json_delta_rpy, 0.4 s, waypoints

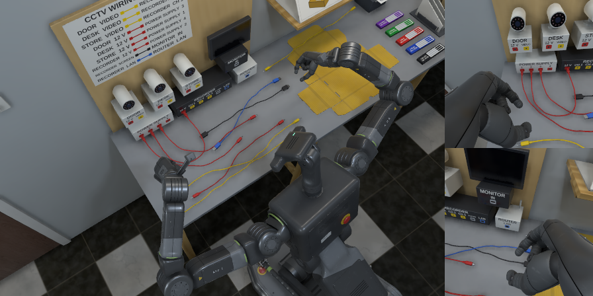R 463 -299 1056, 11 46 -88, 97 -24 0, 14, tips 14 27 124, 15 67 125, 7 44 74, -10 40 66, -21 39 59. L 465 298 1054, 12 -46 -88, -97 -24 0, 14, tips 15 -26 124, 15 -68 126, 6 -44 74, -10 -40 66, -22 -39 59. Base. Camera -66 496 2246, 36 -27 -89, -64 -76 -3

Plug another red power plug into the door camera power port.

{"right": {"position": {"x": 0.2, "y": -0.4, "z": -0.3}, "thumb": {"thumb_x": 0.1, "thumb_y": 0.0, "thumb_z": 0.0}, "index": {"index_x": -0.1, "index_y": -0.3, "index_z": 0.0}, "middle": {"middle_x": 0.0, "middle_y": -0.2, "middle_z": -0.2}, "ring": {"ring_x": 0.0, "ring_y": 0.1, "ring_z": 0.1}, "little": {"little_x": 0.3, "little_y": -0.1, "little_z": -0.1}}, "left": {"position": {"x": 30.5, "y": -138.1, "z": -65.9}, "rotation": {"roll": -5.8, "pitch": -0.7, "yaw": -7.1}, "grip": 0.16, "thumb": {"thumb_x": 0.1, "thumb_y": 0.5, "thumb_z": 0.0}, "index": {"index_x": 0.5, "index_y": -0.4, "index_z": -0.8}, "middle": {"middle_x": -0.1, "middle_y": -0.2, "middle_z": 0.1}, "ring": {"ring_x": 0.0, "ring_y": 0.0, "ring_z": 0.1}, "little": {"little_x": 0.3, "little_y": 0.0, "little_z": 0.1}}, "base": {"forward": 0.1, "left": 0.0, "turn_left": 0.0}}
